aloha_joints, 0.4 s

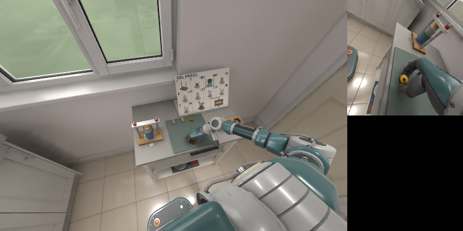R joints -6 64 -24 95 97 -42 -66, 384 -310 24, 0 1 -100, 53 85 1, 26, tips 15 28 123, 24 69 125, 6 69 125, -10 40 66, -21 39 59. Torso joints 801. Base. Head -26 51. Camera 120 -39 736, 56 -27 -78, -44 -90 0
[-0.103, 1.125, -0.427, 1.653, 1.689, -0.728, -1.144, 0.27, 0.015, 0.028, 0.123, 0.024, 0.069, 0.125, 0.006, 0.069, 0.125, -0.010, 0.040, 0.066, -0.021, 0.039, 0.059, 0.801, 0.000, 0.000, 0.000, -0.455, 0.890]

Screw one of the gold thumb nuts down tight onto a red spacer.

[-0.109, 1.144, -0.419, 1.675, 1.692, -0.727, -1.126, 0.08, 0.016, 0.042, 0.119, 0.022, 0.061, 0.123, 0.006, 0.060, 0.122, -0.010, 0.040, 0.060, -0.020, 0.040, 0.055, 0.801, 0.000, 0.000, 0.000, -0.454, 0.890]
